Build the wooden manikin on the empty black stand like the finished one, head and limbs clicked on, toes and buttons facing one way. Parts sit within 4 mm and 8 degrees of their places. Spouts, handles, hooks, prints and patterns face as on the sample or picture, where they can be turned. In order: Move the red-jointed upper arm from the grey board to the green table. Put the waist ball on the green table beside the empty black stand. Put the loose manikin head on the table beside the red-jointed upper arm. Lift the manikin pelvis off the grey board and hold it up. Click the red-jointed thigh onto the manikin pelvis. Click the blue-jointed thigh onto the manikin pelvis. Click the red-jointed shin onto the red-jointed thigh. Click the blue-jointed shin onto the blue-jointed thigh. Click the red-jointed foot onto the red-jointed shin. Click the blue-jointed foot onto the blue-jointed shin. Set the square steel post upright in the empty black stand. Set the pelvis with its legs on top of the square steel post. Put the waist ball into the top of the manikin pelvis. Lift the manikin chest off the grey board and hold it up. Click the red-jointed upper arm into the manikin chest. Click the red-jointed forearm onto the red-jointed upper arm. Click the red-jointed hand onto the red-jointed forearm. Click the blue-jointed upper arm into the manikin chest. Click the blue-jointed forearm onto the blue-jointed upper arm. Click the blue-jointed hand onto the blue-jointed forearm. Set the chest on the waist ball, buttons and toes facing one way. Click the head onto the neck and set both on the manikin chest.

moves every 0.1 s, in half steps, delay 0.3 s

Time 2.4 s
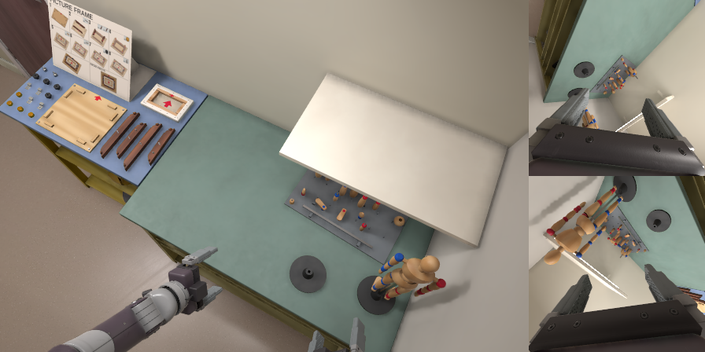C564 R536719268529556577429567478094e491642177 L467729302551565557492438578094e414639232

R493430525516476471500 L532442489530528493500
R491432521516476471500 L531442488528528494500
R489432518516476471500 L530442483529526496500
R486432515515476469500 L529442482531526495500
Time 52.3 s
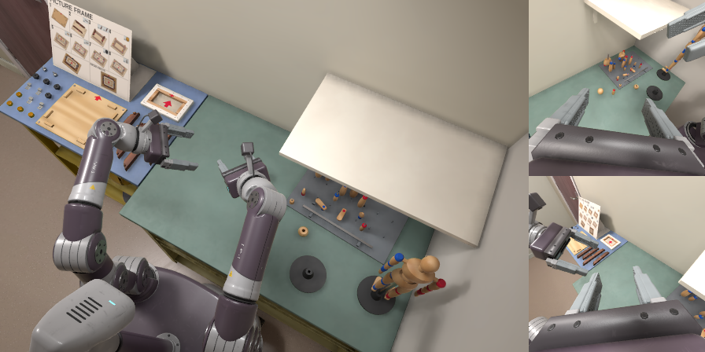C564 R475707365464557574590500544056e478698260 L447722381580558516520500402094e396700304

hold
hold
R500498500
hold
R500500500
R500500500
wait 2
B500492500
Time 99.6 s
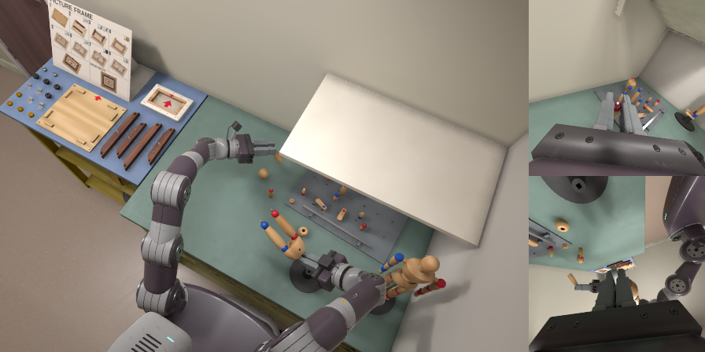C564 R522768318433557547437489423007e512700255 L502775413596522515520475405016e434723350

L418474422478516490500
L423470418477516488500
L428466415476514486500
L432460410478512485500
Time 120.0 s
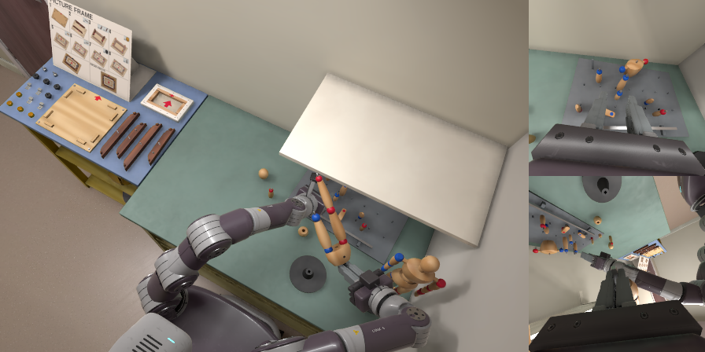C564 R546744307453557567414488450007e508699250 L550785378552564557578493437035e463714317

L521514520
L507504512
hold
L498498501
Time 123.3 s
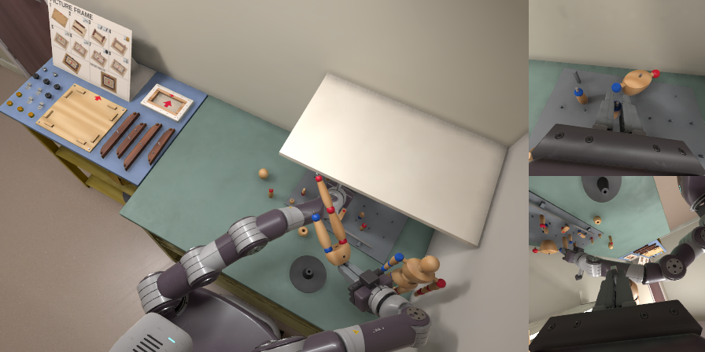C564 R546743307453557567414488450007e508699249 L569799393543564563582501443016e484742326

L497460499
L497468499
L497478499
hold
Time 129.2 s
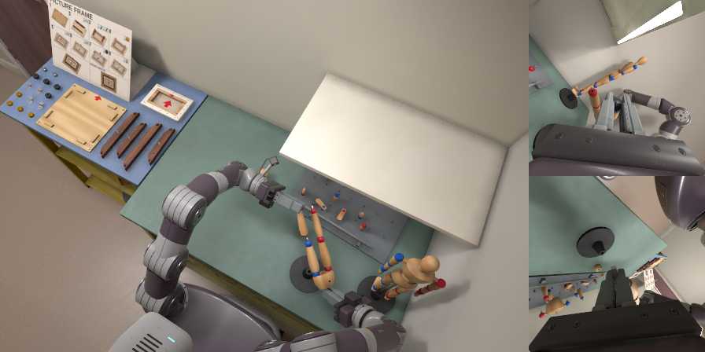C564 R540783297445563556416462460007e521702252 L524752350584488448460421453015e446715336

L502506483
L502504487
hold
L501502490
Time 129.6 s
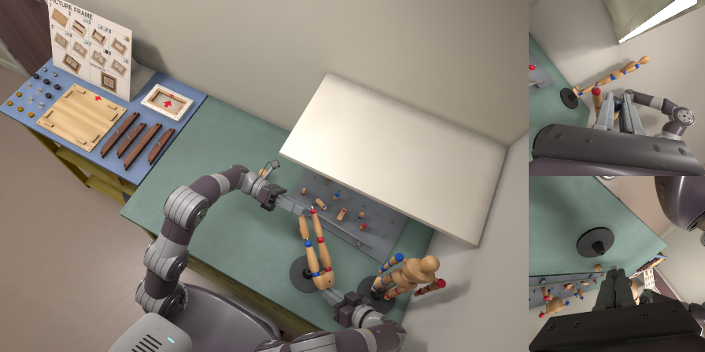C564 R540784297445563555416462460007e521702252 L525754348585488448460421453015e447716335

hold
hold
L499498498
L496496505
L495496507
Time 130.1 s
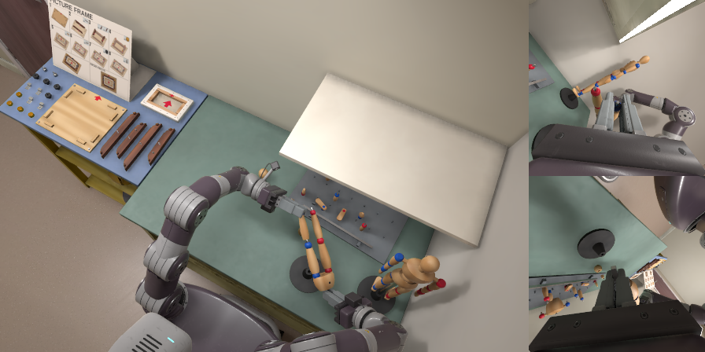C564 R541784296445563555416462460007e521702252 L525754348585488448460421453015e447715335

L497496506
L497498499
L499500494
L500502488
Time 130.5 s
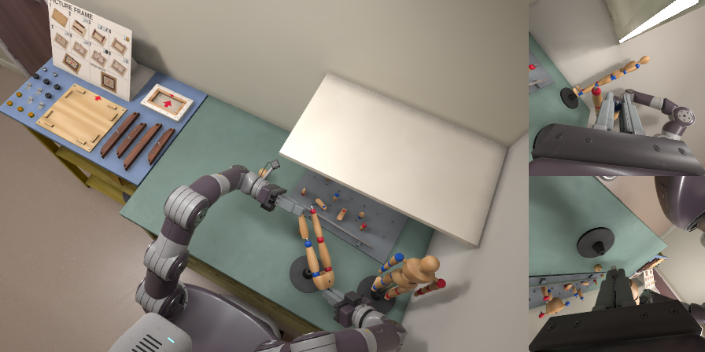C564 R540783297445563555416462460007e521702252 L524754349585489448460421453015e447716336

L502504487
L501504486
L502504487
L502502487
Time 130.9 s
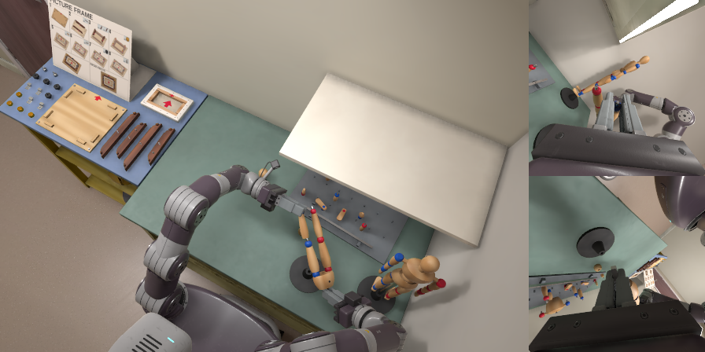C564 R540784297445563556416462460007e521702252 L525754348585488448460421453015e447716336

hold
hold
hold
L501500497
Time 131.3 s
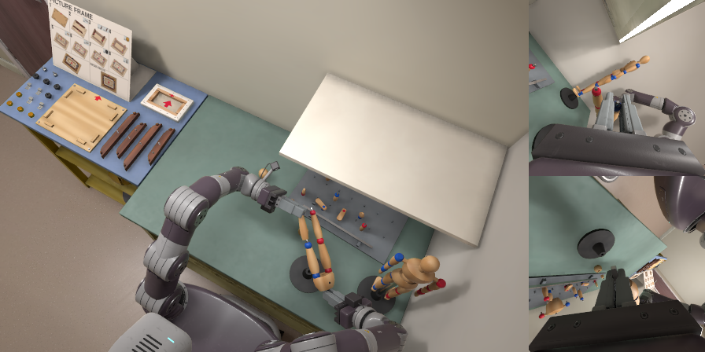C564 R541784296445563555417462460007e521702252 L525754348585488449460421453015e447716335

L498496504
L497494506
L497494506
L498496501
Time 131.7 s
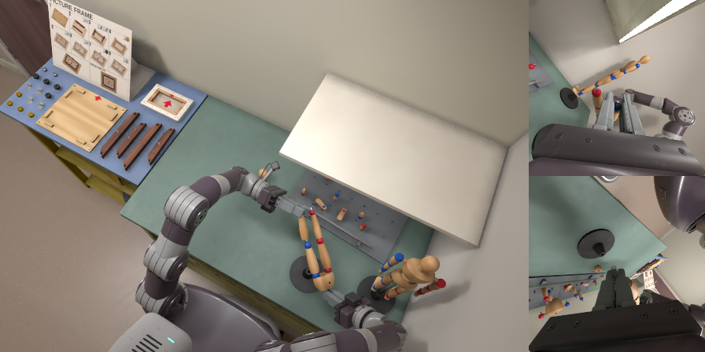C564 R540784296445563555417462460007e521702252 L525754348585488448460421453015e447716335

L499500494
L500502488
L502504487
L502504487
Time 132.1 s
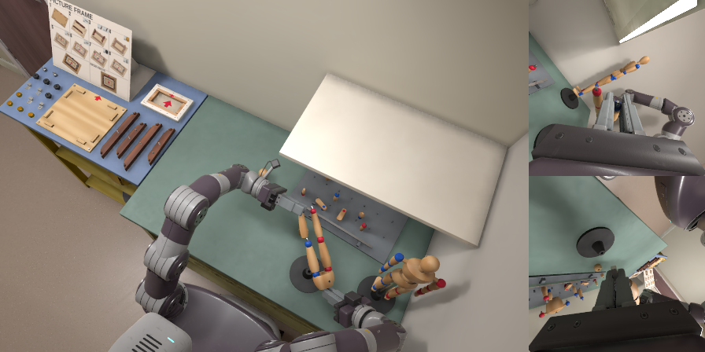C564 R540783297445563556416462460007e521702252 L525754349585489448460421453015e447716336

L502504487
L502502487
hold
hold
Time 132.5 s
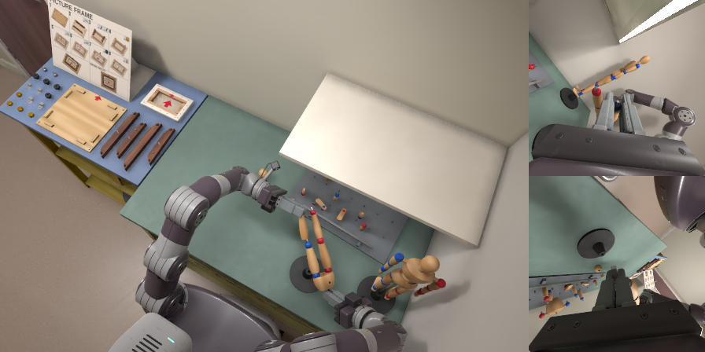C564 R541784296445563555416462460007e521702252 L525754348585488448460421453015e447716335

hold
L499498498
L496496505
L493494508
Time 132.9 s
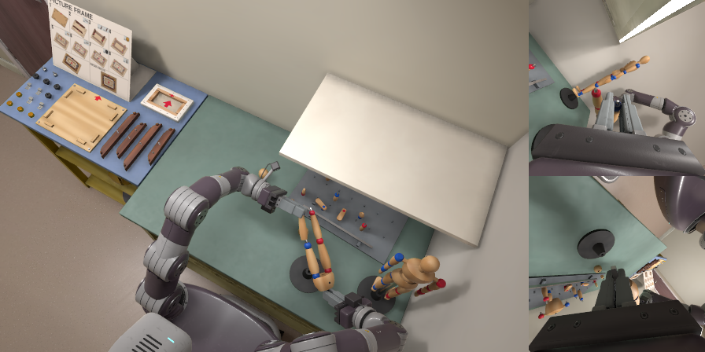C564 R541784296445563554417462460007e521702252 L525754348585488449460421453015e447716335

hold
L495498499
L498500492
L500502488
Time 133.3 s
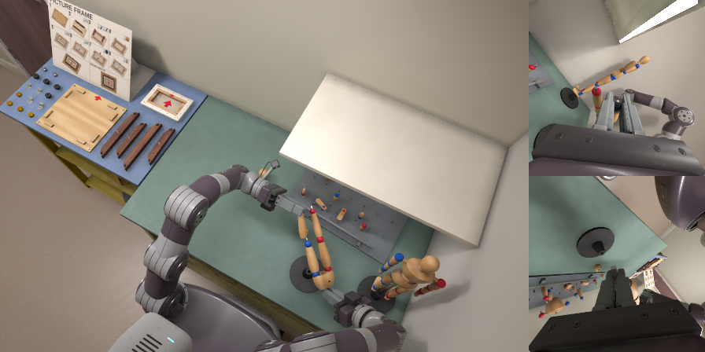C564 R540783297445563556416462460007e521702252 L524754349585489448460421453015e447716336

L502502487
L504504486
L504504486
hold
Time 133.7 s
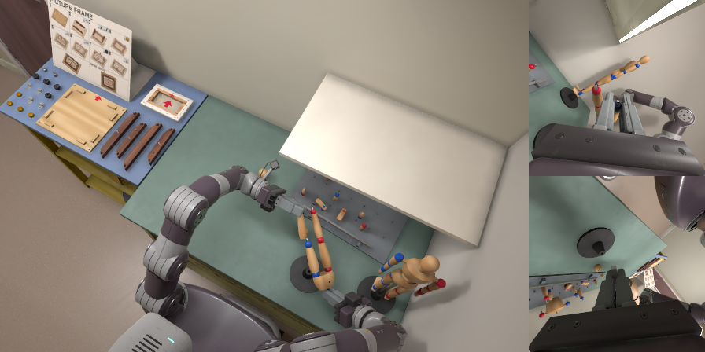C564 R540784296445563555416462460007e521702252 L524754348585488448461421453015e447716335

hold
hold
L499498498
L497494506
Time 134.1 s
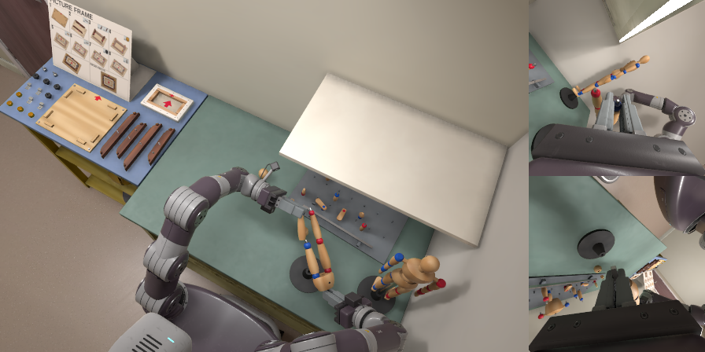C564 R540784296445564554417462459007e521702252 L525754347585488448460421453015e447716335

L498494508
L500496507
L500498500
L500500493
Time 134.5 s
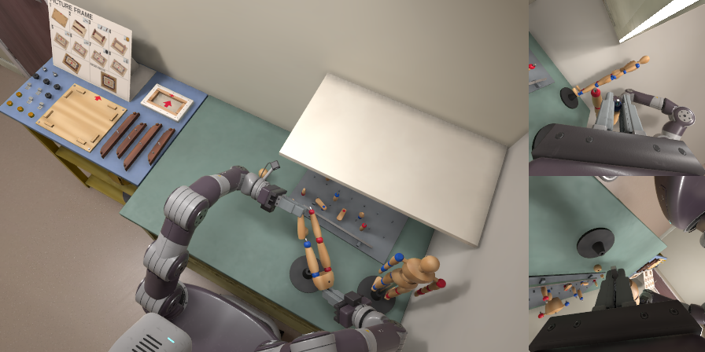C564 R540783297445563555416462460007e521702252 L525754348585489448460421453015e447716335

L500504488
L502504487
L501502490
L500500493
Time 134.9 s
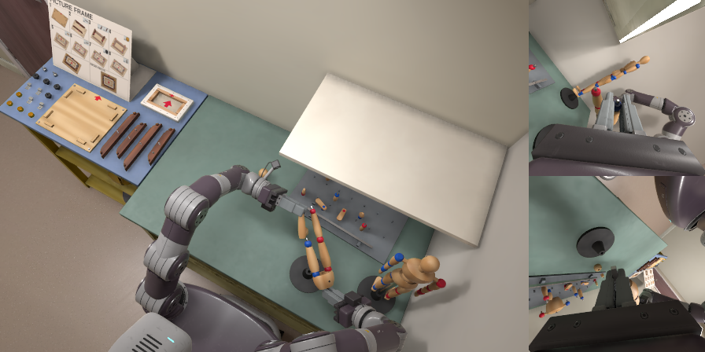C564 R540783297445563556416462460007e521702252 L525754348585489448460421453015e447716336

hold
L498498497
hold
hold
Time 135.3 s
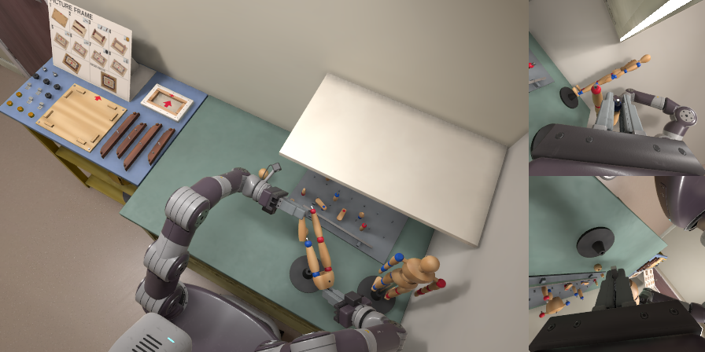C564 R540783297445562556416462461007e521702252 L526755347585489448460421453015e448716335

R497498502 L500498496
R498496504501502502500 L501500495
R496496505 L502500492
R496496505503502501500 L502500492500500500500
R498496504503502501500 L501498495501502502500
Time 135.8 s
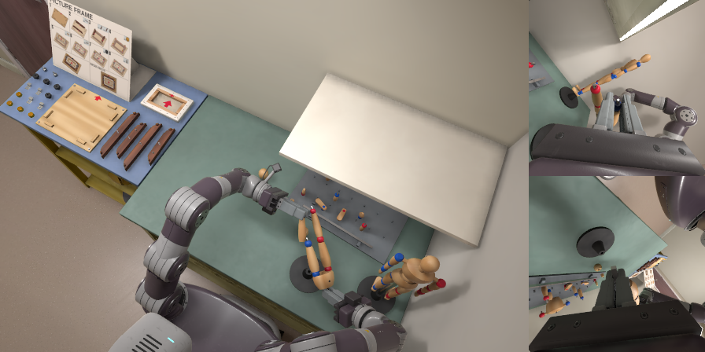C564 R540783297445562556416462461007e521702252 L526755346585489448460421453015e448716335

R498496501
L499498498
hold
hold
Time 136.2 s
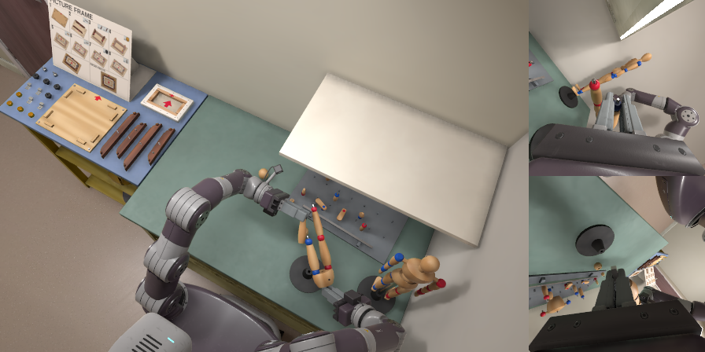C564 R540783298446562557416461462007e521702252 L527755345584489447461421453015e448716334

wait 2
R499498498 L496498500
L497496502
R500498496500498500500
L498496501
L498498501500498500500
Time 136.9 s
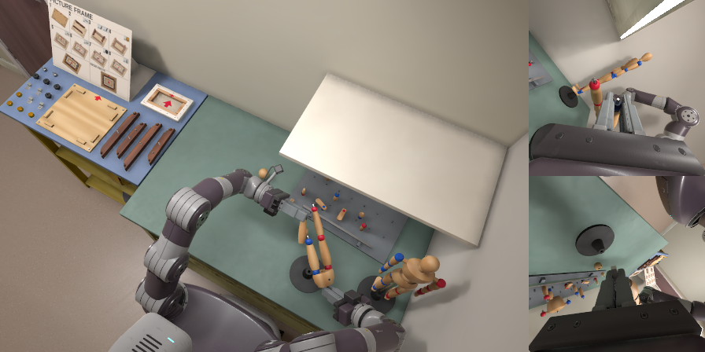C564 R540783298446562557416461462007e521702252 L527755345584490447461421453015e448716334

hold
hold
hold
R498496501 L499498494
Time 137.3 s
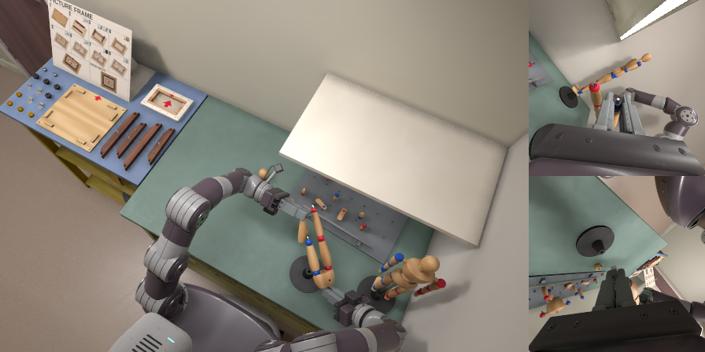C564 R540783298445562556416461461007e521703253 L527755346584490447461421453015e448716334

R498496504503502501500 L503500489
R496496505501504502500 L504502486
R496496505501504502500 L504502486501502502500
R496496505501502502500 L503502489
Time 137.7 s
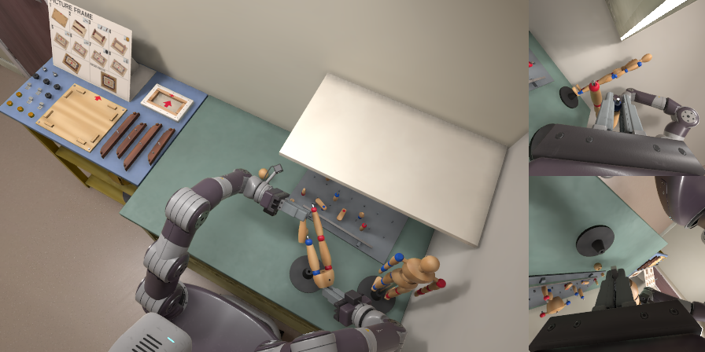C564 R540783298445562556416461461007e521702253 L527755345585490448461421453015e448715334

L502500492
hold
R497498499
hold
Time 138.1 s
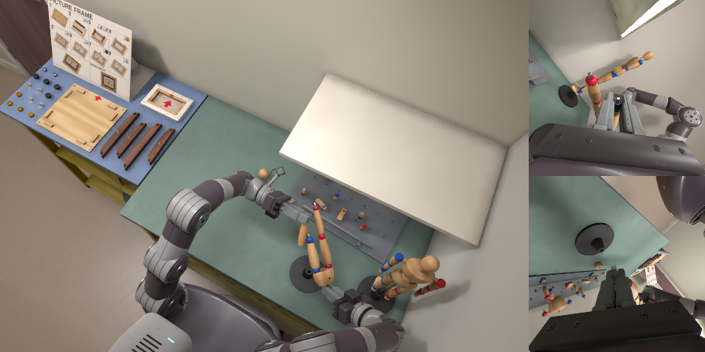C564 R540783299446561558416460463007e521702253 L528756343584491447461421453015e449715333

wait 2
L498498501
R499498498
L497496499
R499496498 L497496499
R499496498
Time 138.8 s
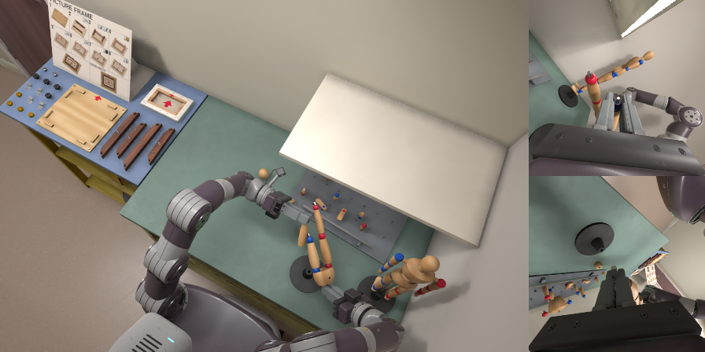C564 R540783299446561558416460463007e521702253 L528756343584491447461421453015e449715333

hold
hold
R497498502 L500498496
R496496505501502502500 L503500489
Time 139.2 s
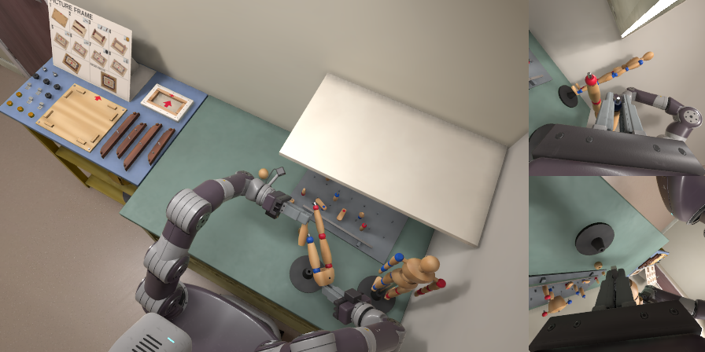C564 R540783299446561558416460463007e521702253 L528756343584491447461421453015e449715333

R497496506502504503500 L504502486
R497496506501504502500 L504502486
R496496505501504502500 L503500489
R495496503
hold
